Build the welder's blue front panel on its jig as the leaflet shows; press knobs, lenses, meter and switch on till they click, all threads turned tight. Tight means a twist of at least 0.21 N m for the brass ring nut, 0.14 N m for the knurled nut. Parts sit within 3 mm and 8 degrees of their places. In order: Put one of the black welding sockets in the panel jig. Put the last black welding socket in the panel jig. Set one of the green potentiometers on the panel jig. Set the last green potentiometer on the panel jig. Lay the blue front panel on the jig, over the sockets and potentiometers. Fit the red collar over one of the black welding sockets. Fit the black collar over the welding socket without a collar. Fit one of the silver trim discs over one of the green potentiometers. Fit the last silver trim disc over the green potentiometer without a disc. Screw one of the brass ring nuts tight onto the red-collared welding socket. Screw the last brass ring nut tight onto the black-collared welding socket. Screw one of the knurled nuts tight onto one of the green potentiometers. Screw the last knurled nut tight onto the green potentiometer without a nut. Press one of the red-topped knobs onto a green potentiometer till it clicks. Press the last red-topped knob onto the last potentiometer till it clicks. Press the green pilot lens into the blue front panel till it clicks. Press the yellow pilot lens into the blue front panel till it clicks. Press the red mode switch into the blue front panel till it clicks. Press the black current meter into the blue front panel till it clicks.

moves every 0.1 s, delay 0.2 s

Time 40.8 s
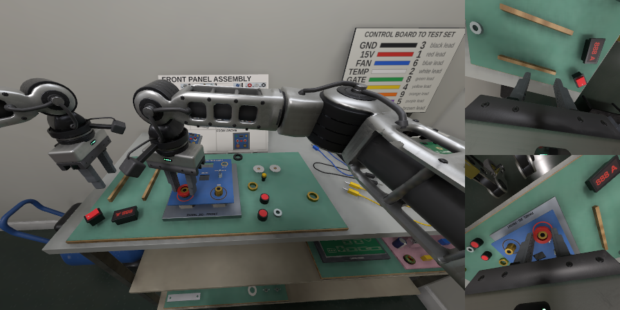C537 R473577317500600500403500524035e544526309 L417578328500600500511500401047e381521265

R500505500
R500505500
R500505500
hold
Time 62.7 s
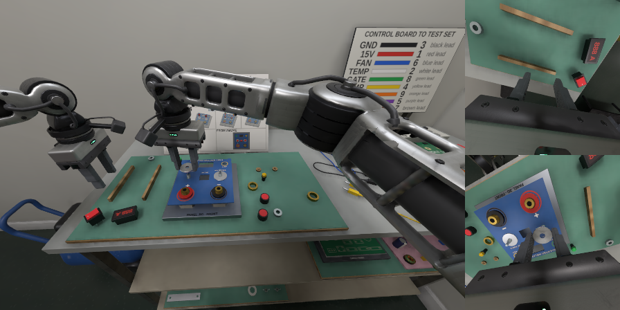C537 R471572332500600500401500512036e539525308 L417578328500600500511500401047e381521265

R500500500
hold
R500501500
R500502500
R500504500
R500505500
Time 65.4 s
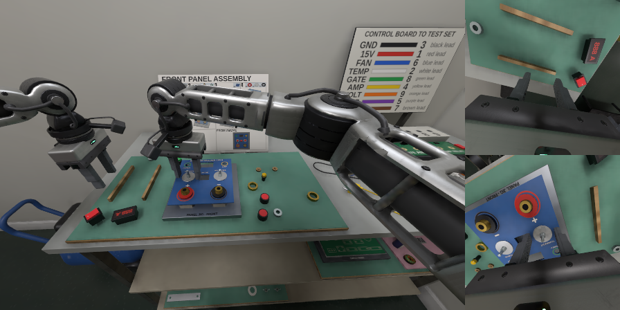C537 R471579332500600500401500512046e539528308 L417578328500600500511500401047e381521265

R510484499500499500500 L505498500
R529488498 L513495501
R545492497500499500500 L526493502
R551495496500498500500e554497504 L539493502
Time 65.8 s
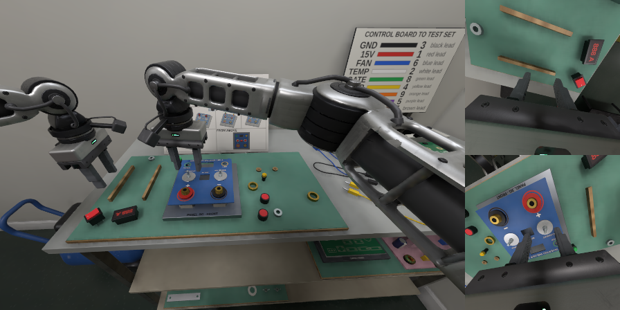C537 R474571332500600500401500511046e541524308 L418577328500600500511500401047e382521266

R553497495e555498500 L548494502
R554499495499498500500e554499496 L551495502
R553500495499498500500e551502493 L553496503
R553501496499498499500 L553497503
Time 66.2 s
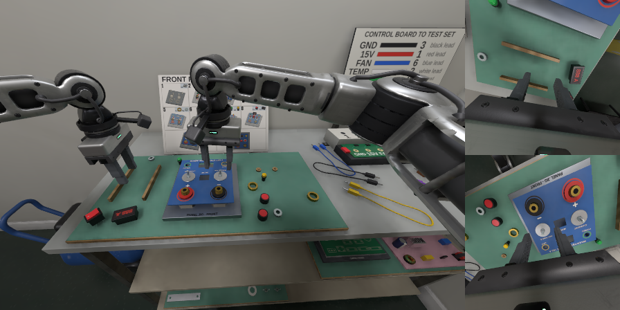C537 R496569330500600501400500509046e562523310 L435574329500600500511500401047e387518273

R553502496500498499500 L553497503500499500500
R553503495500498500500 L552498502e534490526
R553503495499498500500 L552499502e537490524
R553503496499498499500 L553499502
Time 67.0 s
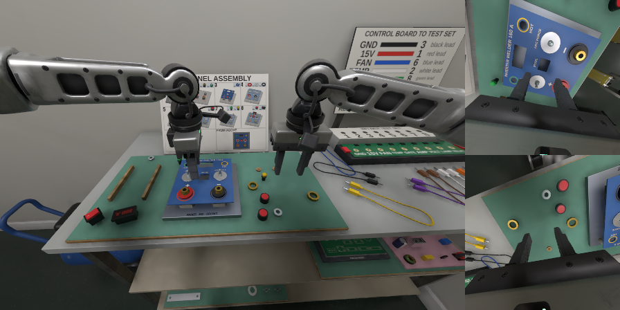C537 R541571326500600500400500503046e602527295 L480573331500600500512500401047e415511295

R544509496 L552503502
R536509497500499499500 L550504503
R526510498499499499500 L544505503
R515510499 L537507502
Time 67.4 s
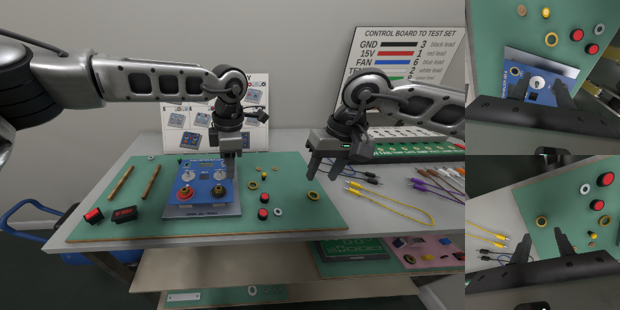C537 R561574324499600501400499501046e617529281 L503573332499600500512500401047e435511302

R507507500 L526507501
L515508501e515501500
L507506501e507500500
hold
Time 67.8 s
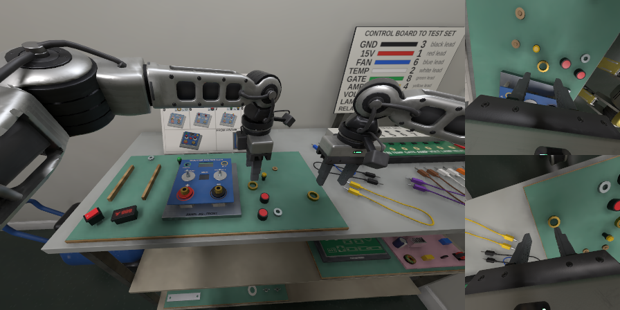C537 R567578324500600500400500500046e620531276 L517576333500600500512500401047e450514303

R500500500
hold
hold
L500510500
L500520500
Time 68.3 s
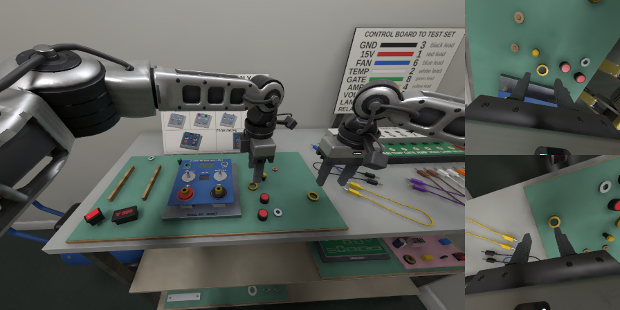C537 R567578324500600500400500500046e620531276 L518578333500600500512500401047e452515303

L500526500
L500526500
L500521500
L500514500
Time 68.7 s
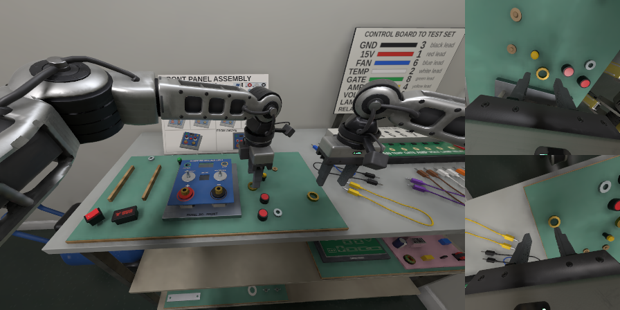C537 R567578324500600500400500500046e620531276 L518585333500600500512500401047e453518304

hold
L500502500
hold
L500500500500500500473
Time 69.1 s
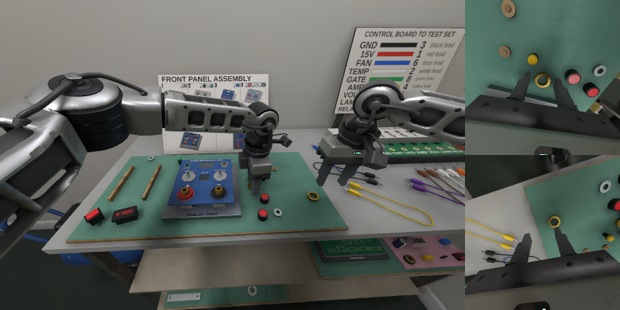C537 R567578324500600500400500500046e620531276 L518591333500600500512500401047e453522305

hold
hold
hold
hold
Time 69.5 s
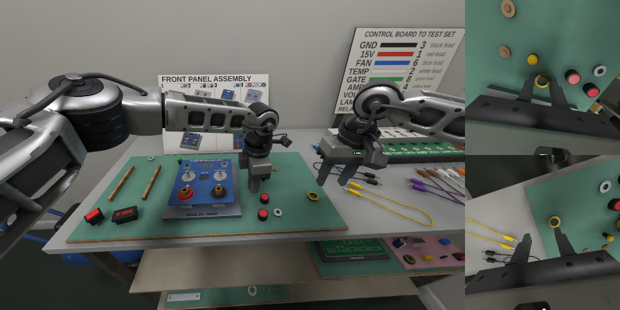C537 R567578324500600500400500500046e620531276 L518591333500600500512500401029e453522305

hold
L500489500
L498478499500496500500
L490468496500484500500
L481464493500470500500
L475468492499461500500
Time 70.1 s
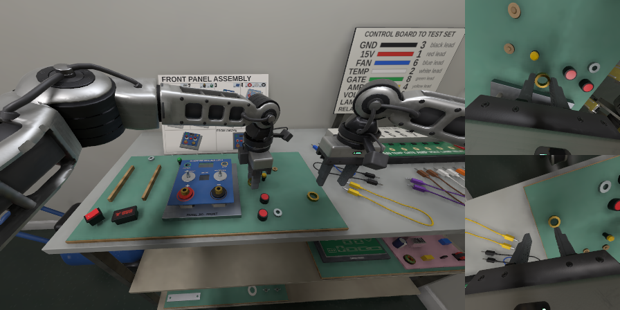C537 R567578324500600500400500500046e620531276 L517585332500600500517500401029e452519304

L473477491499457500500
L472485490499456500500e474478490
L472489490500456501500
L473491490500455501500
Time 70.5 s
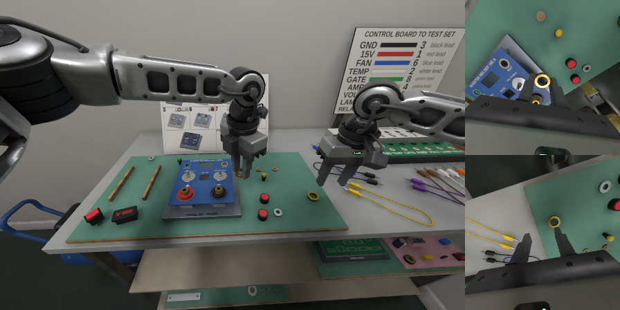C537 R567578324500600500400500500046e620531276 L507573329500600500568500427029e442509302

L473493490500455500500
L472495491500455500500
L472497491499455500500
L472499490499455500500
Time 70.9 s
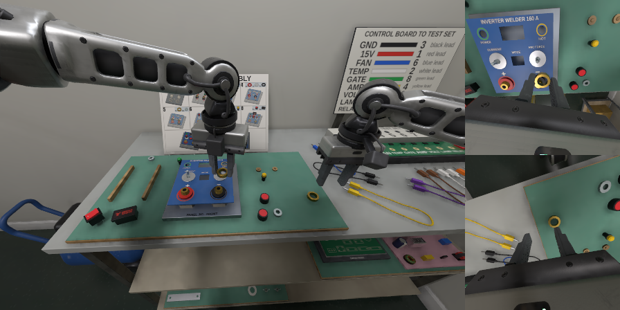C537 R567578324500600500400500500046e620531276 L495570325500600500599500484029e431501297

L472500490500456500500
L473502491500457500500e482487484
L474504491500458500500
L478506492500463501500
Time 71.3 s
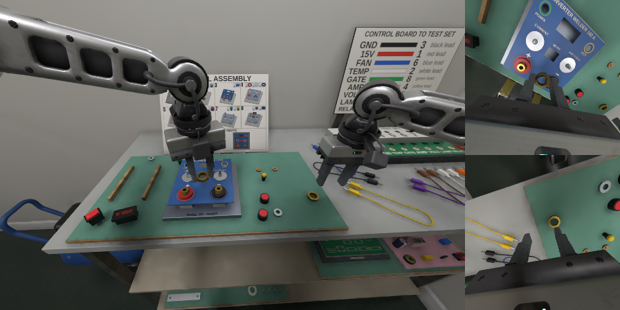C537 R567578324500600500400500500046e620531276 L483569321501600500588499547029e421496291

L482508493499470501500
L488509496499480500500
L493508498500489500500
L497505499
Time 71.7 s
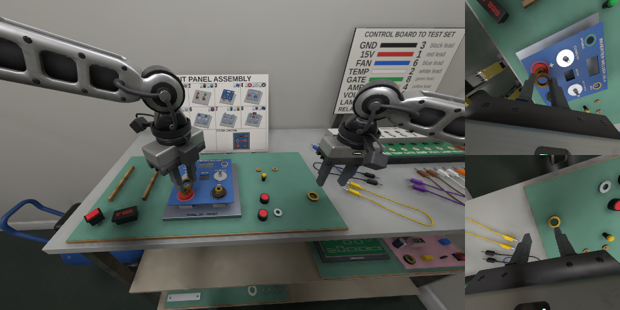C537 R567578324500600500400500500046e620531276 L474572317500600500554500584029e415493285

L499502500500499500500
hold
hold
hold
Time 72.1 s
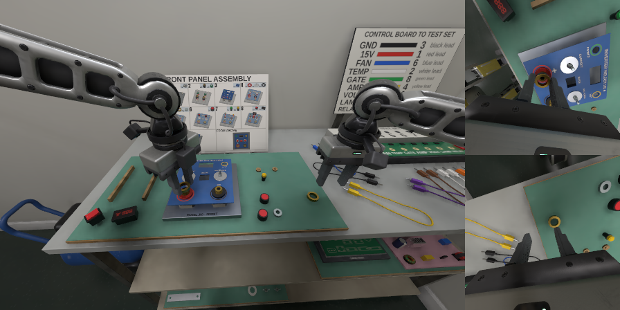C537 R567578324500600500400500500046e620531276 L473574317500600500549500587029e414493285

L500501500
L500502500
L500503500
L500505500
L500506499
L500505499
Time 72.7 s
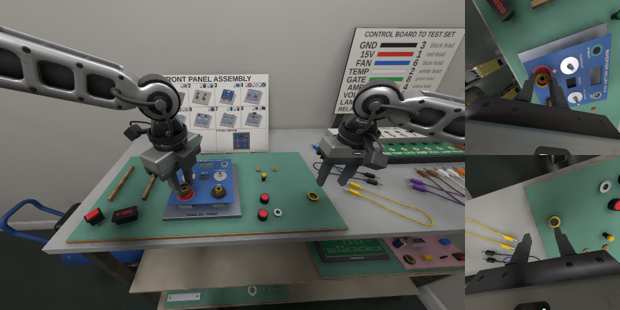C537 R567578324500600500400500500046e620531276 L473575317500600500549500587029e414493285

L500503500
hold
hold
L500501500500511500500
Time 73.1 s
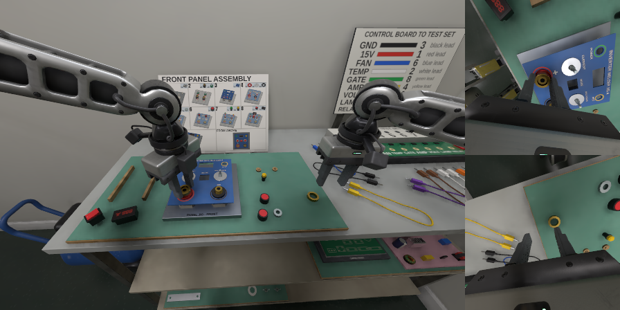C537 R567578324500600500400500500046e620531276 L473577317500600500549500587029e414494285

L500501500500523500500
L500501500500537500500
L500501500500547500500e495509503
L500501500500552500500
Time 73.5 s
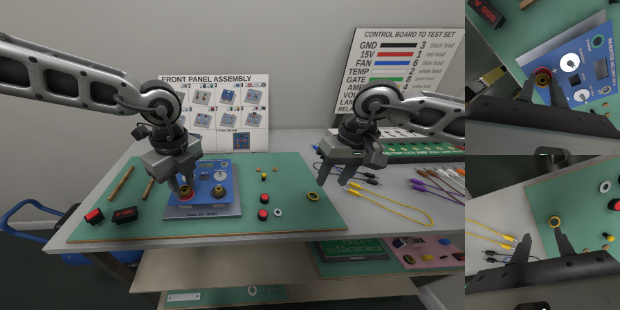C537 R567578324500600500400500500046e620531276 L473577317500600500562500578029e413495286

L500501500500553500500
L500501500500553500500
L499501500500553500500
L499501500500553500500e496509502
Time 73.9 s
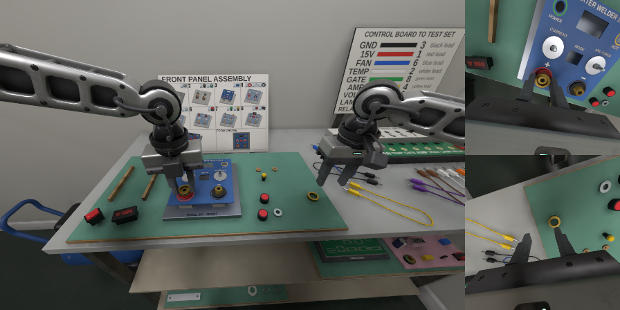C537 R567578324500600500400500500046e620531276 L473577317500600500600500508029e411500287

L499501500500553500500
L499501500500552500500
L499501500500552500500
L499501500500553500500e498507502
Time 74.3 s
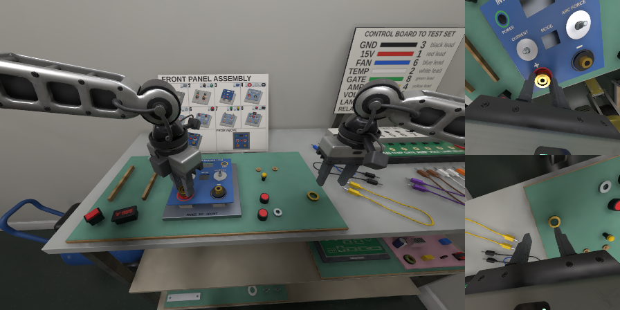C537 R567578324500600500400500500046e620531276 L473577317500600500576500435029e409504288

L500501500500553500500
L500501500500553500500
L499501500500553500500
L499501500500552500500e499507502
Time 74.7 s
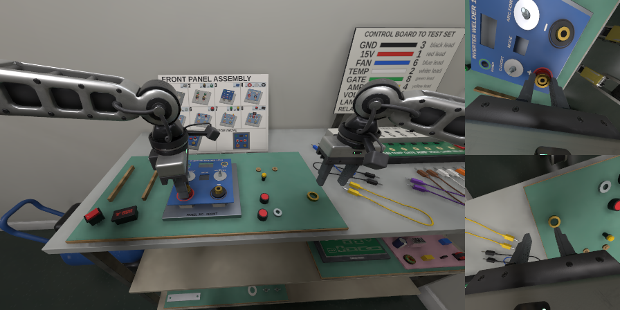C537 R567578324500600500400500500046e620531276 L473577317500600500509500400029e407508289

L499501500500552500500
L499501500500553501500
L499501500500553501500
L499501500500553500500e499505501
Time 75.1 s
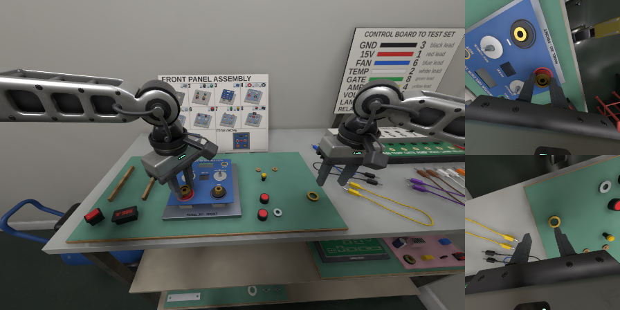C537 R567578324500600500400500500046e620531276 L473577317500600500445500417029e406511290

L499501500500553500500
L499501500500553501500
L500501500500552501500
L499501500500552501500e500504501
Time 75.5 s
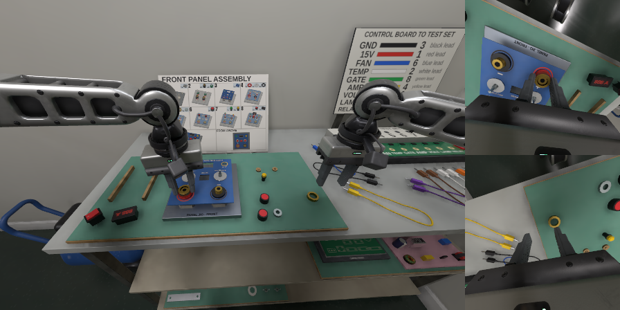C537 R567578324500600500400500500046e620531276 L473577317500600501401501489029e405514291

L499501500500551500500
L499501500500542500500
L499501500500529501510
L499501500500505501500
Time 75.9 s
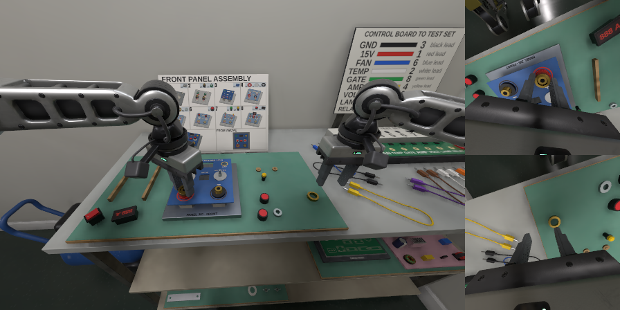C537 R567578324500600500400500500046e620531276 L473577317501600500420500560029e405517291

L500500500500482500500
L501499500500463500500e501494499
L501500500500451500500
L500500500500446500500
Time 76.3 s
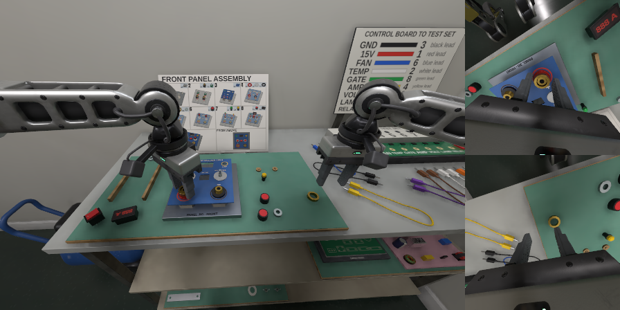C537 R567578324500600500400500500046e620531276 L472577317500600500418500557039e405518291

L500500500500445500500e502492499
L500500500500445500500
L500500500500445500500
L500500500500445500500e501492498
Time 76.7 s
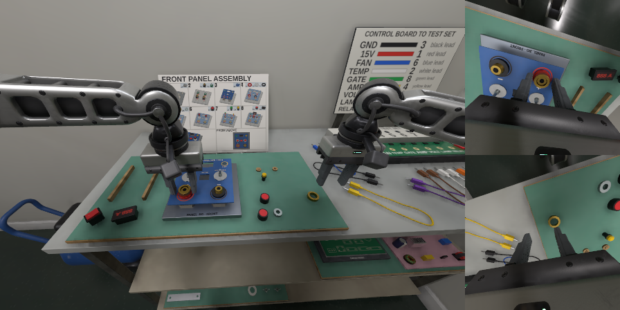C537 R567578324500600500400500500046e620531276 L472577317500600500400500492039e406515291

L500499500500444500500
L500500500500444500500
L500500500500445500500
L500500500500445500500e501490497
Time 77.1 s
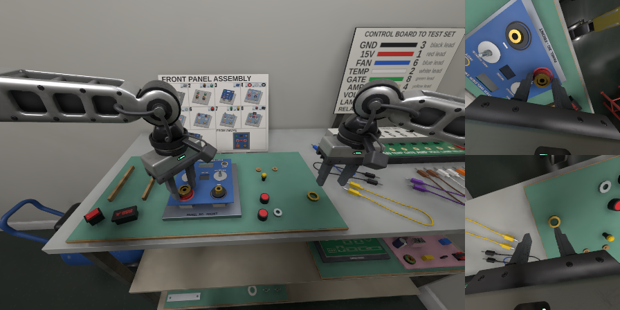C537 R567578324500600500400500500046e620531276 L472577317500600500446500416039e406512290

L501500500501445500500
L500500500501445500500
L500500500500445500500
L500500500500445500500e503489497
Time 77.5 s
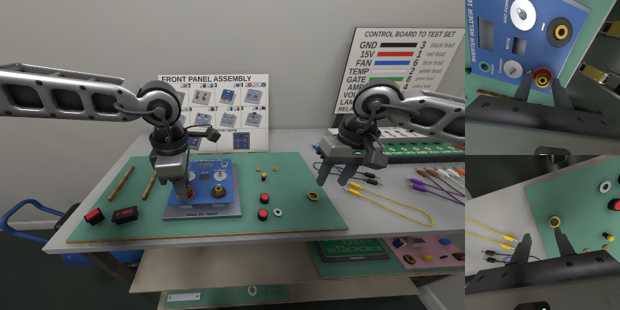C537 R567578324500600500400500500046e620531276 L473577317500600500524500403039e407508290

L500500500500445500500
L500500500500445500500
L500500500500445500500
L500500500500445500500e505488496
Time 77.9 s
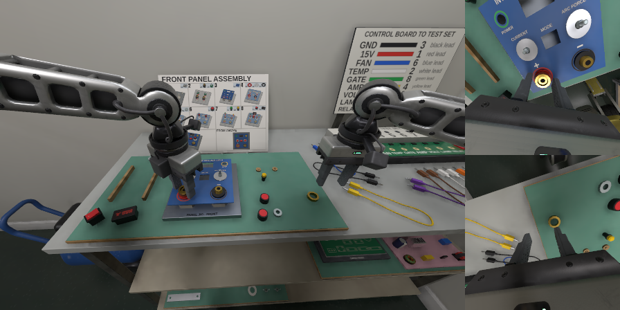C537 R567578324500600500400500500046e620531276 L472577317500600500587500451039e408504289

L500500500500445500500
L500500500500445500500
L500500500500445500500
L500499500500445500500e508485496
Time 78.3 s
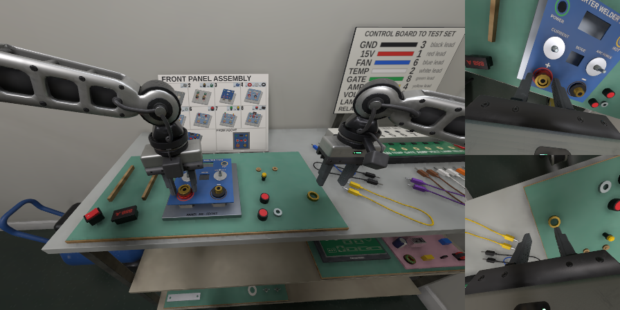C537 R567578324500600500400500500046e620531276 L472577317500600500596500529039e410500287

L500500500500445500500
L500500500500445500500
L500500500500446500500
L500500500500456500500
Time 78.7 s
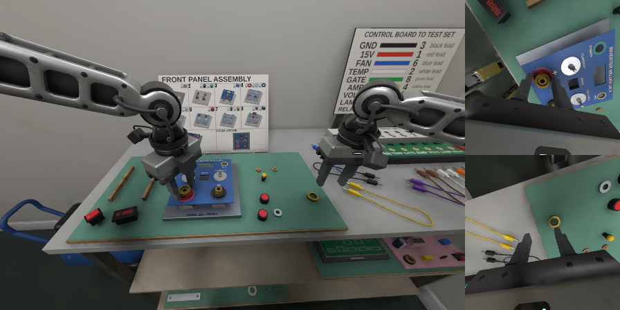C537 R567578324500600500400500500046e620531276 L472577317500600500553500585039e413495286

L500500500500468500500
L500500500500483500500
hold
hold
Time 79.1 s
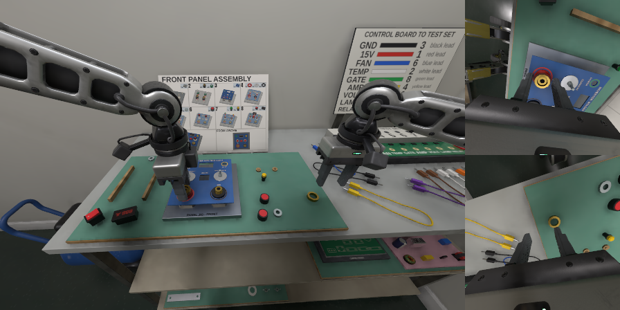C537 R567578324500600500400500500046e620531276 L472577317500600500488500599039e416490284

L500500500500511500480
L500500500500524500500
L500500500500539500500
L500500500500549500500
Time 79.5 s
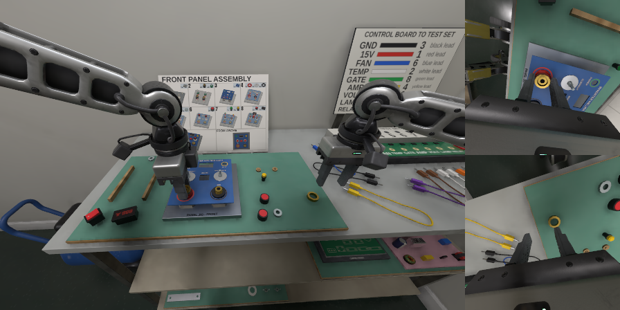C537 R567578324500600500400500500046e620531276 L472577317500600500497500600030e416491284

L500500500500554500500e493511504
L500500500500555500500
L500500499500555500500
L500500499500555500500
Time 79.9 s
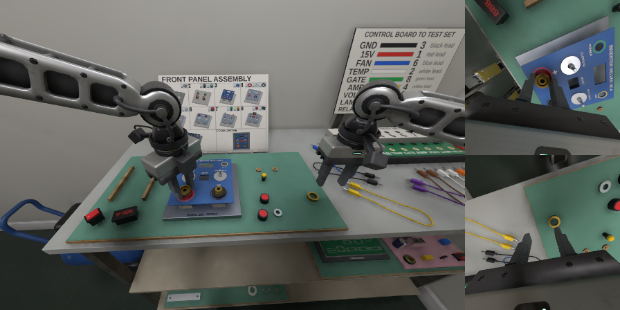C537 R567578324500600500400500500046e620531276 L473578317500600500563500577030e413495286

L500500499500555500500
L500500499499554500500
L499500499499554501500e497509503
L499500499500555501500
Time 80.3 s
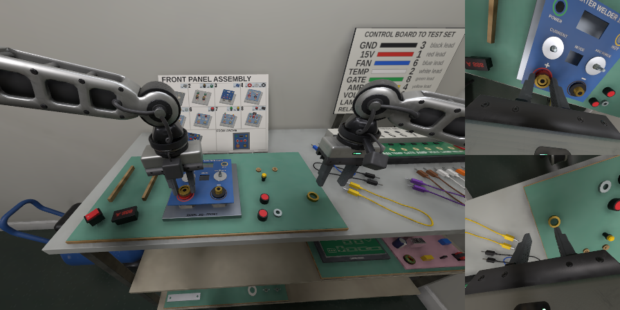C537 R567578324500600500400500500046e620531276 L473578317501600500600499508030e410501288

L499500500500555500500
L499500500500555500500e497508502
L499500500500555500500
L499500500500555501500
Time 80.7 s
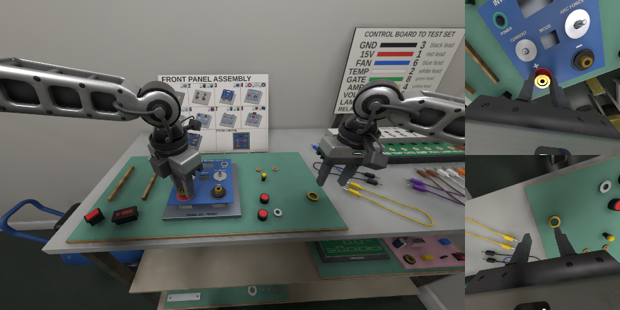C537 R567578324500600500400500500046e620531276 L473577317500600500575500433030e408505289

L499500500500555501500
L499500500500555500500e498506501
L499500500500555500500
L499500500500554500500
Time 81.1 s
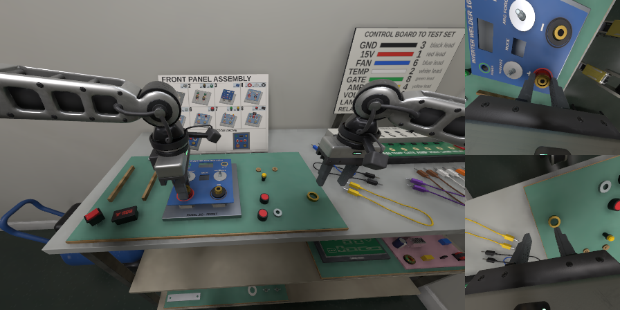C537 R567578324500600500400500500046e620531276 L473578317500600500513500401030e407509290

L499500500500555501500
L499500500500555501500e499506502
L499500500500555501500
L499500500500555500500
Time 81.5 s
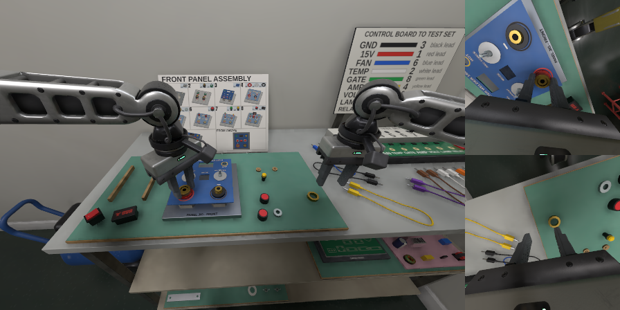C537 R567578324500600500400500500046e620531276 L473577317500600500437500422030e406513290

L499500500500555500500e498505500
L500500500500555501500
L500500500500555501500
L499500500500553501500
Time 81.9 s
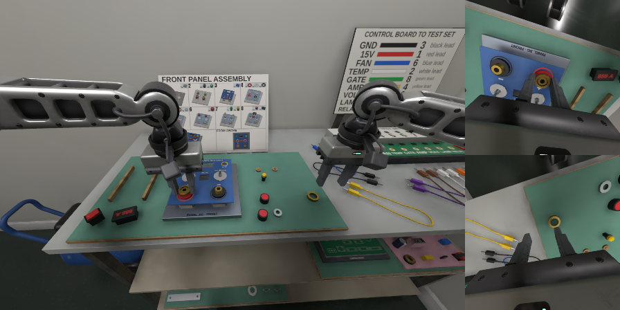C537 R567578324500600500400500500046e620531276 L473578317501600501400501502030e405515291

L499500500500543500500e499503500
L499500500500529500510
L500500500499506501509
L500500500499483501500
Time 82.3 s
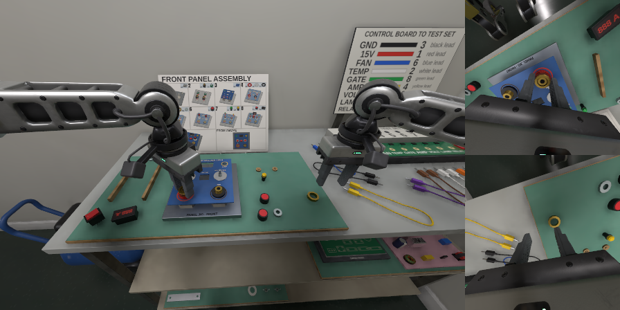C537 R567578324500600500400500500046e620531276 L472578317501600501424500565031e405518291

L501500500500463500500
L500500500501451500500e502493499
L500500500500446500500
L500500500500445500500
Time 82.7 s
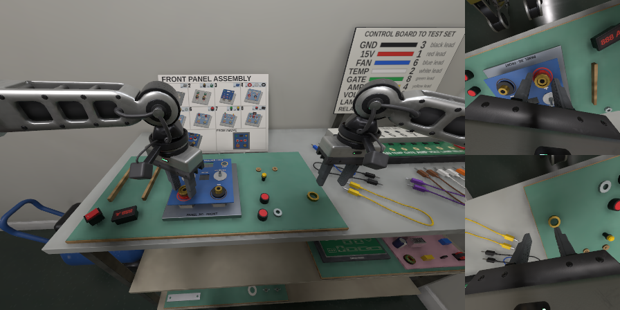C537 R567578324500600500400500500046e620531276 L473578317500600500407500538039e405517291

L500500500500445500500e502493499
L500500500500445500500
L500500500500444500500
L501500500500444500500e503492499
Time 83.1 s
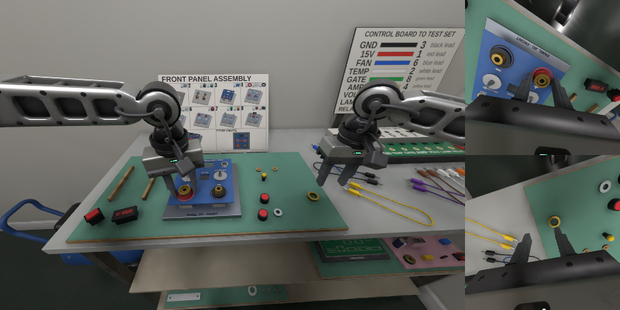C537 R567578324500600500400500500046e620531276 L472578317500600500409500459039e406514291

L500500500500445500500
L500499500501445500500
L500500500500445500500e500491497
L500500500500445500500
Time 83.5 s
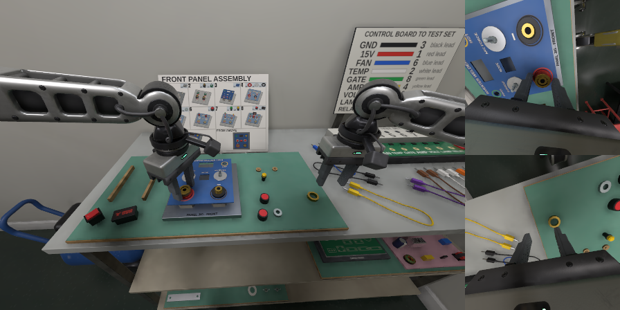C537 R567578324500600500400500500046e620531276 L472578317499600500467500405039e407511290

L500500500500445500500
L500500500500445500500
L500500499500445500500e503489497
L500500500500445500500
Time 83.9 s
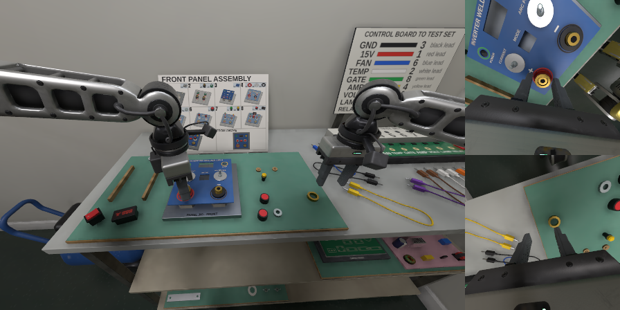C537 R567578324500600500400500500046e620531276 L472578317500600500546500411039e407508290

L500500500500445500500
L500500500500445500500
L500500500500445500500e506488497
L500500500500445500500
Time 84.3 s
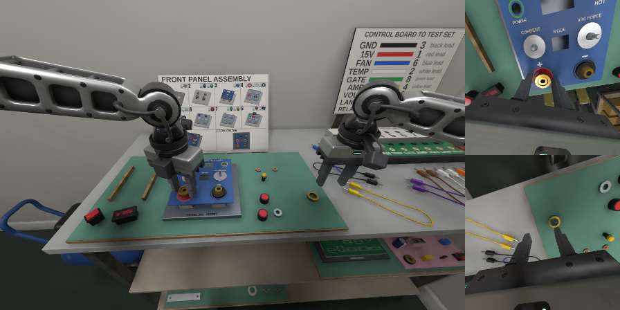C537 R567578324500600500400500500046e620531276 L472578317500600499593499463039e409504289

L500500500500445501500
L500500500500445501500
L500500500500445500500
L500500500500445500500e508486495
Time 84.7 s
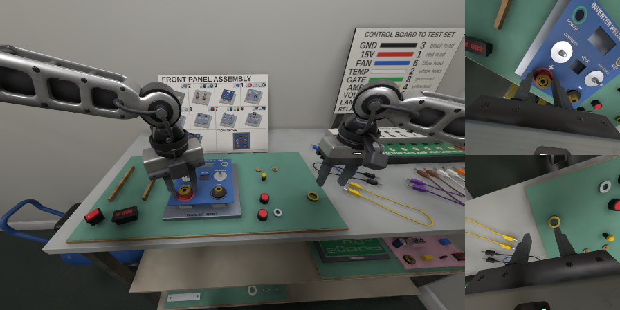C537 R567578324500600500400500500046e620531276 L472578317500600500586500551039e411499287

L500500500500445500500
L500499500500446500500
L500500500500456500500
L500500500500468500500
